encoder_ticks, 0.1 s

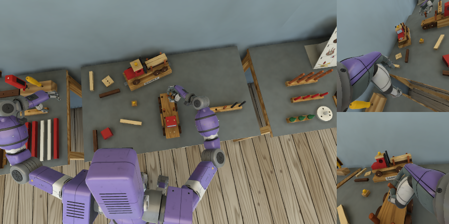R joints 79 33 -43 74 95 -57 12, 613 -64 123, -24 71 -66, 94 35 4, 1, tips 18 34 106, 19 57 108, 6 44 65, -10 42 58. L joints 50 78 9 80 95 -90 -35, 443 520 236, 0 0 -100, -88 48 0, 67, tips 15 -6 125, 24 -88 126, 6 -88 125, -10 -40 66. Torso joints 427. Base. Camera 253 -126 1181, 24 4 -97, 15 -99 0
2948,2421,1561,2894,3124,1399,2183,1,18,34,106,19,57,108,6,44,65,-10,42,58,2622,2933,2147,2961,3125,1018,1647,67,15,-6,125,24,-88,126,6,-88,125,-10,-40,66,427,0,0,2048

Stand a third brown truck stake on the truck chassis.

2921,2371,1601,2848,3188,1419,2195,1,18,37,106,20,53,107,6,44,65,-10,42,58,2621,2933,2148,2961,3125,1019,1647,68,15,-6,125,24,-88,126,6,-87,125,-10,-40,65,428,0,0,2048
